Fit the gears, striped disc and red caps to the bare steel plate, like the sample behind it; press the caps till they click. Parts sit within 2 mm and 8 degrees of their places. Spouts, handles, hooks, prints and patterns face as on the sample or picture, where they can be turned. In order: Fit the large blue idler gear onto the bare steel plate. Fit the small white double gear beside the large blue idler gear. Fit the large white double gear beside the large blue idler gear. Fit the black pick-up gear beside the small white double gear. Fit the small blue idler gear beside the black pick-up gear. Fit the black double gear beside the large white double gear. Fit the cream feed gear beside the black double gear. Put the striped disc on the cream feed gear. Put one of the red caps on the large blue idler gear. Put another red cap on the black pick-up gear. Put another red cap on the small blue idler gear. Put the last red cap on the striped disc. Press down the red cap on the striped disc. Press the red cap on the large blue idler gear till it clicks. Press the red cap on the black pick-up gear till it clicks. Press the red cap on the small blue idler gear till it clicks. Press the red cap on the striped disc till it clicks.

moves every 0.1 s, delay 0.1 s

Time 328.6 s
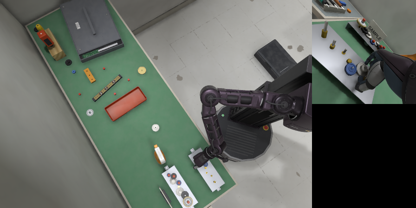C575 R556834255500600500423500436027t513512591i514565592m505537554r492536548l482535544e559760329

R482474517500510500500m500500505r500500503l501498504
R473478525500515500500m500500504
R467484531500517500500l500499502
R462491534500517500500r500500502l500500502
R460495534500515501500
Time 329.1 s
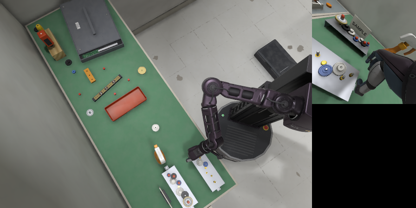C575 R545824265500600500412500453034t512507592i513571593m505536562r492535552l482533548e561755339

R460499534501512501500
R459500535501509500500r500499501
R459501534e507501519
R460503533500500501500
R460505533500496501500r500499501
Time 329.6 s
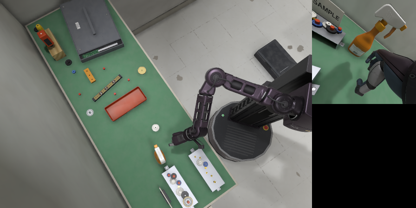C575 R524823283501600500405501470034t512507592i513571593m505536562r492535555l482533550e565752350

R459506534500493500500
R460508532500490500500
R462511529500489501500
R468515523500490501500
R476517517500492501500
